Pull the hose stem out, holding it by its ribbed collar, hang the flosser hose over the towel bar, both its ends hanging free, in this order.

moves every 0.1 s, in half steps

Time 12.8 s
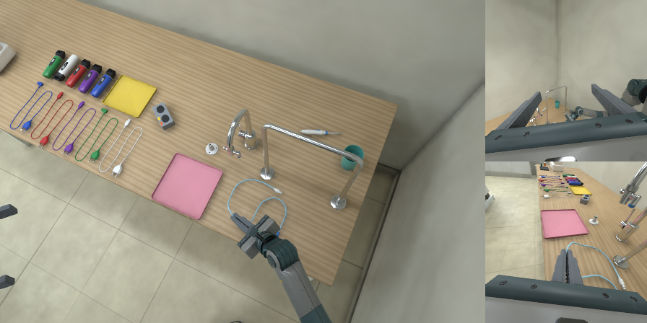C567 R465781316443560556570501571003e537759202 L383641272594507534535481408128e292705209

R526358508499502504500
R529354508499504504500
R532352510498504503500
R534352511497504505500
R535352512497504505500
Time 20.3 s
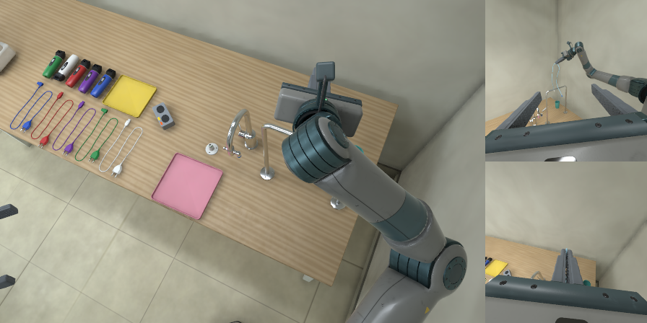C567 R523642350517553583596511474003e566662263 L383641272594507534535481408128e292705208

R499654494487520487500
R499656494488518489500
R497656493490518490500
R497656493488516492500
R497654493488516492500
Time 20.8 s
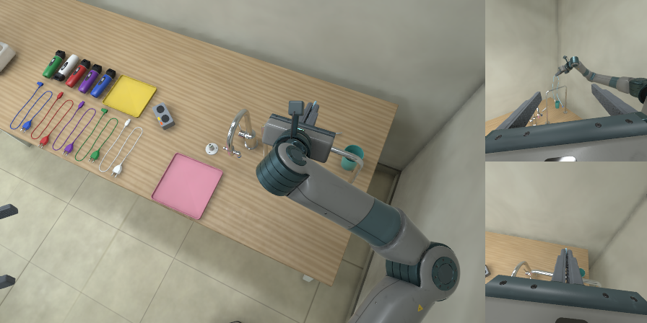C567 R523673350531557576592502462003e567673261 L383641272594507534535481408128e292705208

R497646493490514493500e495544497
R497636493492514494500e497528498
R500616493493510495500
R500594493
R501568496
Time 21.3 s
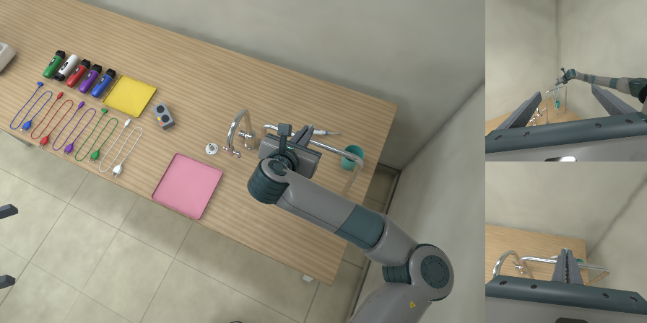C567 R523697349538560570589497455003e567680260 L383641272594507534535481408128e292705208

R499548497
R499526497
hold
hold
hold
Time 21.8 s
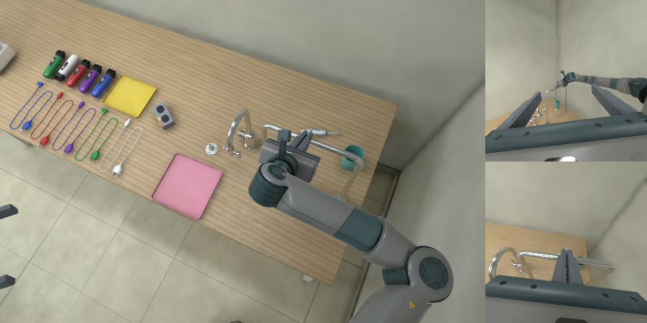C567 R523702349538560570589496455003e567682259 L383641272594507534535481408128e292705208

hold
hold
hold
hold
R500496500
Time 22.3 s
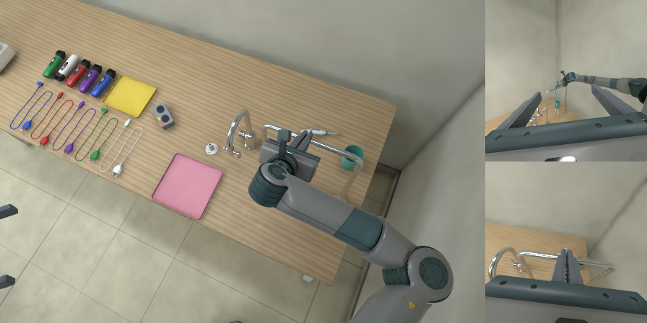C567 R523702349538560570589496455003e567682259 L383641272594507534535481408128e292705208

hold
hold
R499498497
hold
hold
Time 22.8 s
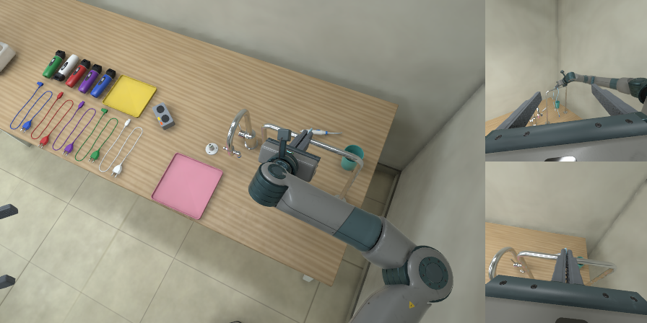C567 R523702350538560570589496455003e567682259 L383641272594507534535481408128e292705208

hold
hold
hold
hold
hold
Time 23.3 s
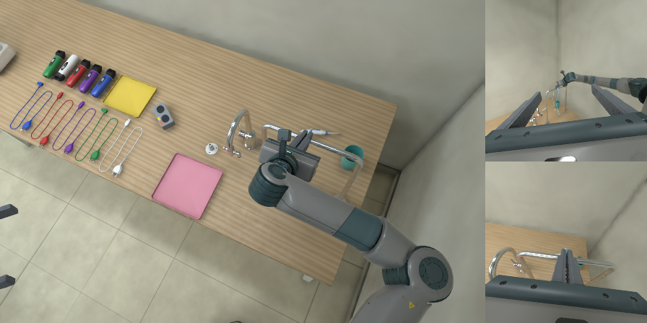C567 R523702350538560570589496455003e567682259 L383641272594507534535481408128e292705208

hold
hold
hold
hold
R499496497500502500540
R499496497500502500540
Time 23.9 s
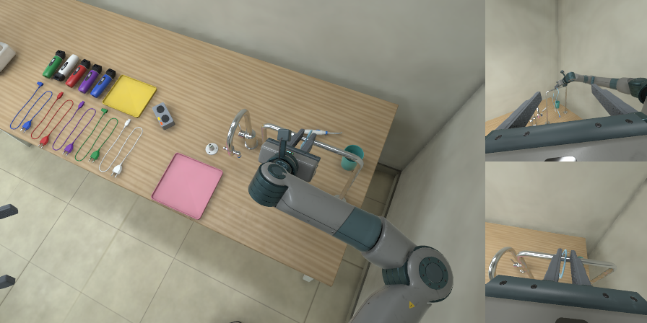C567 R523702349538560570589496454036e567682259 L383641272594507534535481408128e292705208

R499498497500500500539
R499498497
hold
hold
R499494497
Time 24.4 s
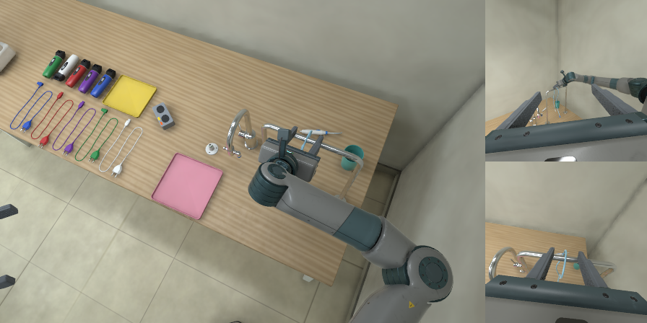C567 R523702349538560570589496455060e567682259 L383641272594507534535481408128e292705208

R498486496
R497472493
R493450488
R487428484502496501500
R473406476504490501500
